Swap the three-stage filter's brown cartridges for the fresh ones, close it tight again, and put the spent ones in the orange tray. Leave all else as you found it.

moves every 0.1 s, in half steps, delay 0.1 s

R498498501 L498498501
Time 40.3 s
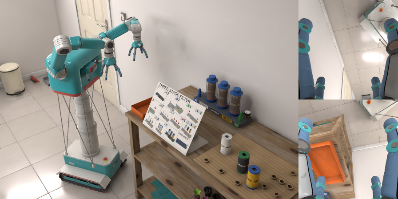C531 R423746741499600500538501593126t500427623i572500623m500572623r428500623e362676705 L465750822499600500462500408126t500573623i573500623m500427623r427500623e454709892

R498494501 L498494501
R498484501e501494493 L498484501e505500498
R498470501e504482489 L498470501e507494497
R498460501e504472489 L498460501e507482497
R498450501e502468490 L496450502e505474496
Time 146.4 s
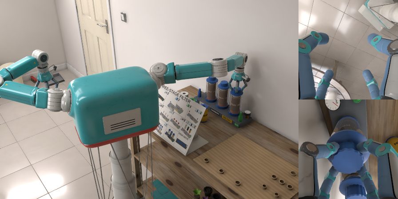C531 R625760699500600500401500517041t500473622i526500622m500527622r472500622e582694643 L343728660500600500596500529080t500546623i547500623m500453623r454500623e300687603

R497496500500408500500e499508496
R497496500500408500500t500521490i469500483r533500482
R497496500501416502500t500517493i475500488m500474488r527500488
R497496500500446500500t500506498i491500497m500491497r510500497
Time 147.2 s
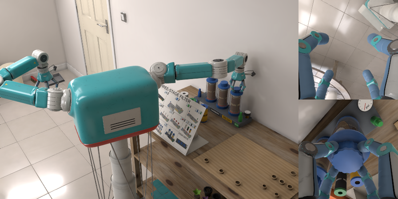C531 R625760699500600499421500439046t500470622i529500623m500529623r470500623e582694643 L343729660500600500596500529080t500546623i547500623m500453623r454500623e300687603

R500496500500578500500t500495500i506500500m500505500r496500500e499502498
R502498499500594500500i507500500m500504500
R502498499500596500500i504500500m500503500r498500500
R502498499500596500500e499498498
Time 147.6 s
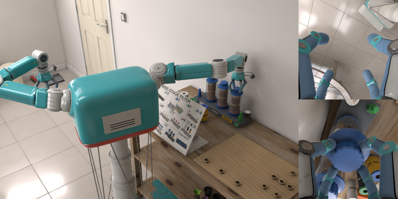C531 R625759700500600500400500492056t500465622i535500623m500534623r466500623e582693643 L343729660500600500596500529080t500546623i547500623m500453623r454500623e300687603

R499498498500596500500t500500501
R499498498500598500500
R500498500500596500500r499500500e501494504
R502498499500596500500m500501501
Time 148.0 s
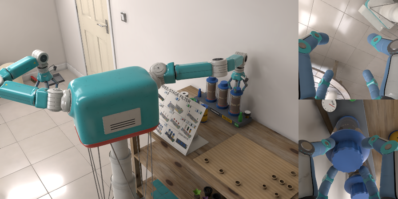C531 R625759699500600500420500560057t500465623i536500623m500535623r465500623e582692643 L343729660500600500596500529080t500546623i547500623m500453623r454500623e300687603

R502498499500598500500e499500498
R500498500500596500500
R500498500501590502500t500505500i497500501m500496500r504500501
R499498498500558500500t500506500i496500501m500494500
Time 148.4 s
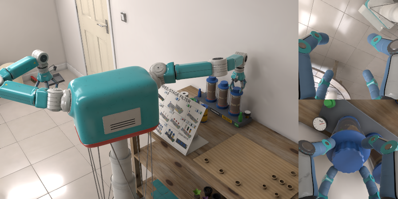C531 R625760700500600500480500598058t500465623i536500623m500536623r464500623e582691643 L343729660500600500596500529080t500546623i547500623m500453623r454500623e300687603

R500498497500522500500t500506500i496500500r505500500
R500496500500500500500t500505500i495500500m500494500r506500500
R500498500500490500500i494500500m500495500r505500500
R500498500500470500500t500506498i491500498m500491497r509500497
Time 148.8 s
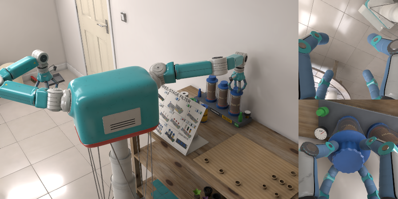C531 R625759699500600500496500600046t500471624i531500623m500530624r469500624e582691643 L343729660500600500596500529080t500546623i547500623m500453623r454500623e300687603

R500498500500448500500t500517492i478500490m500476489r524500489e499508496
R500498500500424500500t500523488i471500484m500468483r532500483
R500496500500406500500t500519491i476500488m500473487r527500487
R500496500500398500500t500518492i478500490m500474488r526500488e499510496
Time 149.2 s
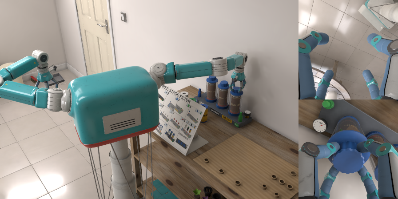C531 R625760699500600500453500588042t500473622i527500622m500528623r471500623e582692643 L343729660500600500596500529080t500546623i547500623m500453623r454500623e300687603

R498494501500396500500
R497494500500394500500
R497496500500394500500e500506497
R497496500500396500500
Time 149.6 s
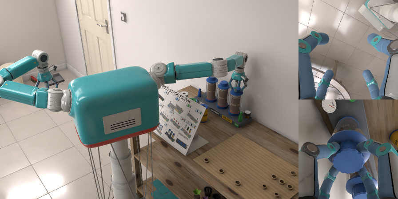C531 R625760699500600500404500529042t500473623i527500622m500528623r471500623e582694643 L343728660500600500596500529080t500546623i547500623m500453623r454500623e300687603

R497496500500396500500
R497494500500396500500e499508496
R496494498500402500500t500514494i483500493m500480492r520500492
R496496498500438500500t500505498i494500498m500493498r507500498
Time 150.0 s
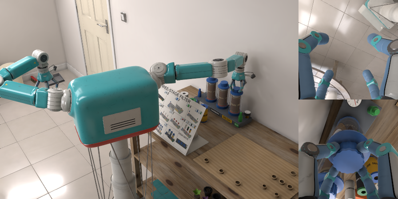C531 R625759700500600500412500453042t500473623i527500622m500528623r472500623e582695642 L343729660500600500596500529080t500546623i547500623m500453623r454500623e300687603

Rt500499500i501500500m500501500r499500500
Rt500498500i502500500m500502500r498500500
R496496498500512500500t500498500i502500500m500503500r497500500
R499496498500546500500t500497500i503500500m500504500r496500500
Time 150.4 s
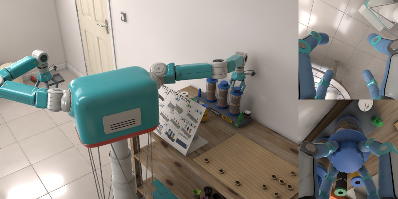C531 R625759700500600500421500438047t500470623i530500623m500530623r470500623e582695642 L343728660500600500596500529080t500546623i547500623m500453623r454500623e300687603

R499498498498578501500t500495500i505500500m500505500r496500500e500500503
R502498499498594501500r497500500
R502498499500598500500r498500500
R502498499500596500500e499498498
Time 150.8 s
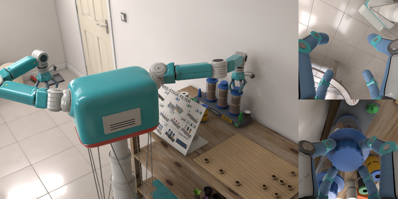C531 R625759700500600499400500492056t500465623i534500623m500535623r466500623e582693643 L343729660500600500596500529080t500546623i547500623m500453623r454500623e300687603

R499498498500596500500m500501500
R499498498500596500500r499500500
R500498500500594500500e499498498
R502498499500596500500
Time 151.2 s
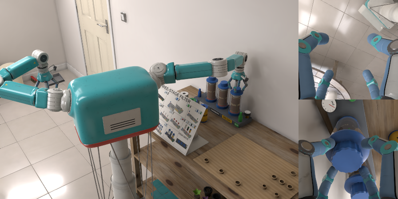C531 R625759699500600500420500560058t500464623i535500623m500535623r465500623e582693643 L343729660500600500596500529080t500546623i547500623m500453623r454500623e300687603

R502498499500596500500
R502498499500596500500
R500498500500590500500t500504500i497500500m500496500r504500500e499500498
R500498500500558500500t500505500i496500500
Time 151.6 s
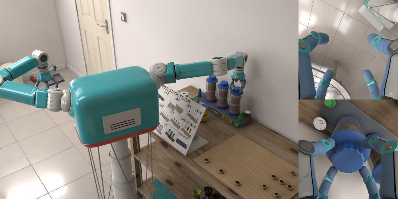C531 R625759699500600500480500598058t500464623i535500623m500535623r464500623e582691643 L343729660500600500596500529080t500546623i547500623m500453623r454500623e300687603

Rt500505500m500495500r505500500
R499498498500500500500t500505500i496500500m500496500r504500500
R499496498500490500500t500504500i496500500m500496500r504500500
R500496500500472500500t500503500m500496500r504500500
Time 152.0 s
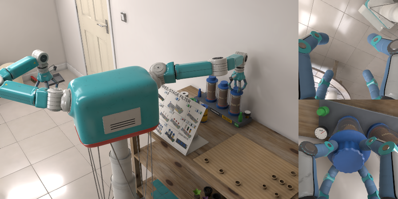C531 R625759700500600500495500600046t500471623i530500623m500530623r469500623e582692643 L343729660500600500596500529080t500546623i547500623m500453623r454500623e300687603

R500498500500450500500t500505499i494500499m500492498r508500498
R500498500500424500500t500517493i478500491m500476490r524500490
R500498500500404500500t500526486i466500480m500464479r536500479e499510496
R500496500500398500500t500523488i469500483m500467482r533500482
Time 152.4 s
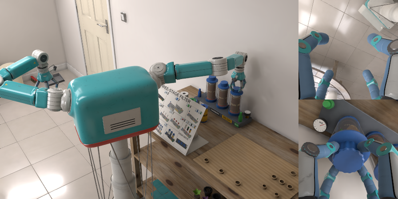C531 R625759699500600499452501588042t500473623i527500622m500528623r472500623e582692643 L343729660500600500596500529080t500546623i547500623m500453623r454500623e300687603

R499496498501396502500t500520490i473500486m500471485r529500485
R497496500500396500500t500519491i475500488m500472486r528500486e500504497
R497496500500396500500i476500488m500473487r527500487
R497496500500396500500t500518491e500508497
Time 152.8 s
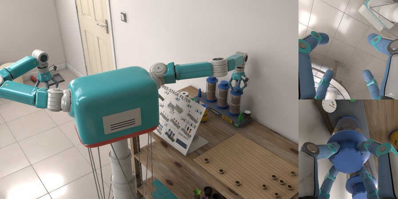C531 R625759699500600500404500529041t500473622i526500622m500528622r472500622e582693643 L343728660500600500596500529080t500546623i547500623m500453623r454500623e300687603

R497496500500396500500
R497496500500394500500
R497496500500402500500t500520491i474500487m500472486r528500486e500510497
R496496498500440500500t500521490i473500486m500470485r530500485
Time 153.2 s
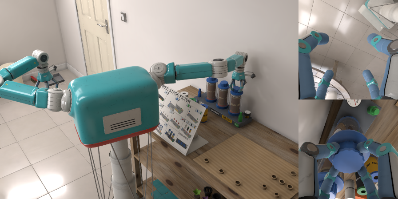C531 R625759700500600500412500453041t500473622i527500622m500528622r472500622e582695642 L343728660500600500596500529080t500546623i547500623m500453623r454500623e300687603

R496496498501478502500
hold
hold
Rt500516493i479500491m500477490r523500490
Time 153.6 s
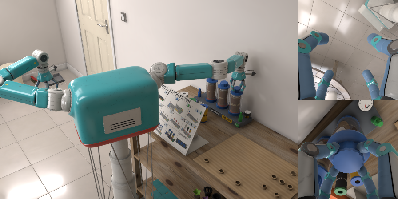C531 R625759700500600500422500437042t500473622i527500622m500528623r472500623e582695642 L343728660500600500596500529080t500546623i547500623m500453623r454500623e300687603

Rt500506499i492500498m500492498r508500498
R496496498500502500500t500499500i501500500m500501500r499500500
R496498498500512500500t500498500i502500500m500502500r498500500
R496498498500546500500t500497500i502500500m500503500r497500500
R499498498498580501500t500497500i503500500m500504500r496500500
R502498499498594501500t500495500i505500500m500505500r495500500e499496506
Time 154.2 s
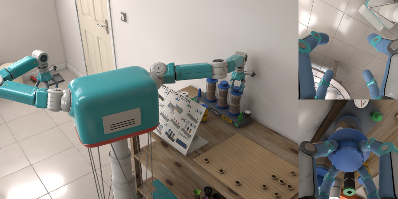C531 R625759700500600500406500465049t500468623i530500622m500531623r469500623e582694642 L343729660500600500596500529080t500546623i547500623m500453623r454500623e300687603

R502498499500596500500t500496500i505500500
R500498497500596500500m500503500
R500496500500596500500e500498500
R500498500500596500500
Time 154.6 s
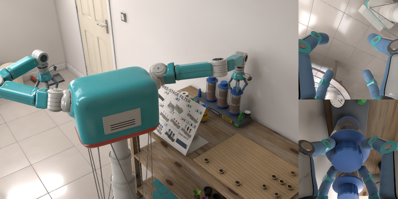C531 R625759700500600500407500536057t500464623i535500623m500535623r465500623e582693643 L343728660500600500596500529080t500546623i547500623m500453623r454500623e300687603

R500500500500596500500
R500498497500596500500e501496502
R500496497500596500500
R500498500500596500500
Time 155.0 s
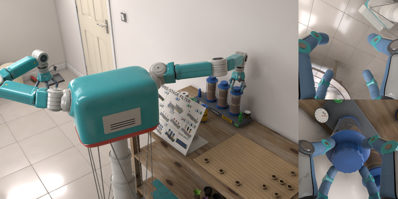C531 R625759699500600500454500589058t500464623i535500623m500535623r465500623e582692643 L343729660500600500596500529080t500546623i547500623m500453623r454500623e300687603

R500498500500590500500t500504500i497500500m500497500r504500500e501496504
R500498500500556500500t500505500i496500500m500496500
R500498500501520502500m500496500r504500500
R500498500500500500500t500505500i496500500m500496500r504500500
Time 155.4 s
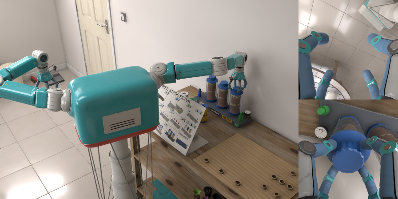C531 R625759700500600500496500600050t500469623i532500622m500532623r468500623e582691643 L343729660500600500596500529080t500546623i547500623m500453623r454500623e300687603

R499498498500490500500t500504500i496500500m500496500r504500500
R499496498500472500500m500496500r504500500
R500496500500450500500t500501500i499500501m500500501r501500500
R500498500500424500500t500513495i484500494m500482493r519500493e501506502
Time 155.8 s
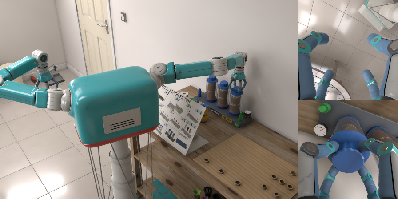C531 R625759699500600500475500597045t500471623i529500623m500530623r470500623e582691643 L343729660500600500596500529080t500546623i547500623m500453623r454500623e300687603

R500498500500404500500t500524488i468500483m500466482r534500482
R500498500500398500500t500528485i465500478m500462477r538500477e500510497
R500496500500396500500t500524487i469500482m500466480r535500480
R499496498500398500500t500523488i471500484m500468482r532500482e500506497
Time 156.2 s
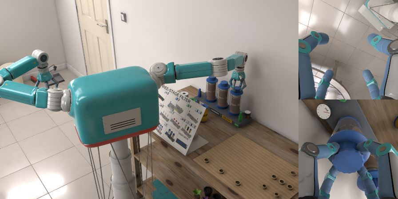C531 R625759699500600500416500554041t500474622i526500622m500528622r472500622e582693643 L343728660500600500596500529080t500546623i547500623m500453623r454500623e300687603

R497496500500398500500t500522490i472500486m500470484r531500484
R497496500500396500500t500521490i473500486r530500484e500506497
R497496500500396500500i473500487m500471485r530500485
R497496500500396500500t500520490i474500487r529500485e499508496
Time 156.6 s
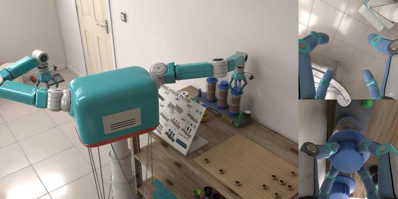C531 R625759700500600500402500480041t500473622i526500622m500528622r472500622e582694642 L343729660500600500596500529080t500546623i547500623m500453623r454500623e300687603

R497496500500402500500t500516493i480500491m500478490r523500490
R496496498500438500500t500505499i493500498m500492498r508500498
Rt500499500i501500500m500501500r499500500
Rt500498500i502500500m500502500r498500500
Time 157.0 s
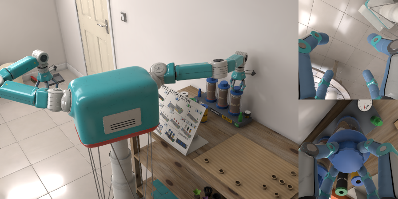C531 R625759700501600500422500437044t500472623i528500622m500529623r471500623e582694642 L343728660500600500596500529080t500546623i547500623m500453623r454500623e300687603

R497498500501512502500t500498500i502500500m500503500r497500500
R499498498501546502500t500497500i503500500m500504500r496500500e501500502
R499498498498578501500t500495500i505500500m500505500r495500500
R500498500498592501500t500495500i505500500e500500503
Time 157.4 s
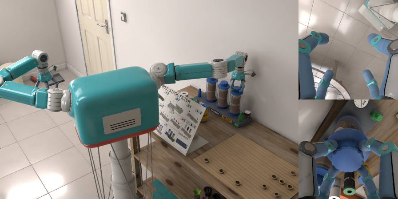C531 R625759699500600500406500465052t500467623i532500622m500532623r467500623e582694642 L343729660500600500596500529080t500546623i547500623m500453623r454500623e300687603

R502498499500596500500t500497500i504500501m500503500
R502498499500596500500
R502498499500596500500e500498500
R500498500500596500500
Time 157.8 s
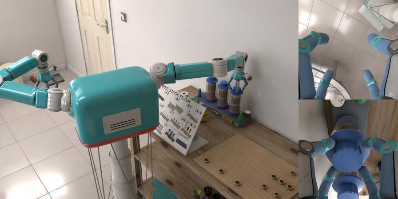C531 R625758700500600500406500535057t500464623i536500623m500535623r465500623e582693643 L343729660500600500596500529080t500546623i547500623m500453623r454500623e300687603

R499498498500596500500
R500498497498594501500e498494501
R502498499500594500500
R500498500500596500500e501496504
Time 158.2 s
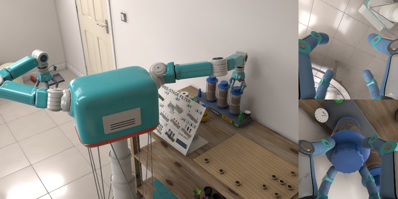C531 R625759699500600500453500588058t500464623i536500623m500535623r465500623e582692643 L343729660500600500596500529080t500546623i547500623m500453623r454500623e300687603

R500496500500590500500t500504500i496500500m500497500r504500500
R500496500500556500500t500505500i495500500m500496500
R500498500500522500500i495500500r504500500
R499498498500502500500t500505500i495500500m500496500r504500500
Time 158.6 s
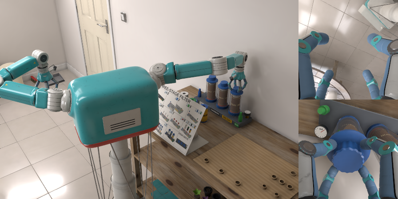C531 R625759700500600500495500600050t500469623i532500623m500532623r468500623e582690643 L343729660500600500596500529080t500546623i547500623m500453623r454500623e300687603

R500498497500490500500t500505500i495500500m500496500r504500500e502510496
R502498499500470500500r501500500
R500498500500448500500t500505498i492500497m500493498r508500498
R500498500500424500500t500517492i475500488m500475489r526500489
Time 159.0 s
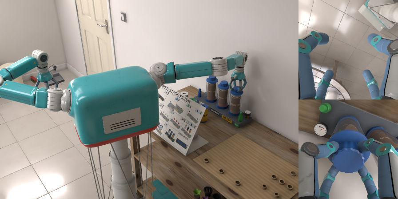C531 R625758699500600500473500596044t500472623i528500623m500530623r470500623e582692643 L343729660500600500596500529080t500546623i547500623m500453623r454500623e300687603

R500498500500408500500t500527485i463500477m500463478r538500478e500510497
R500496500500398500500t500525487i466500480m500465481r536500480
R500496500500396500500t500523488i468500481m500468482r533500481
R498496501500398500500t500522489i469500483m500469484r532500483e501506502
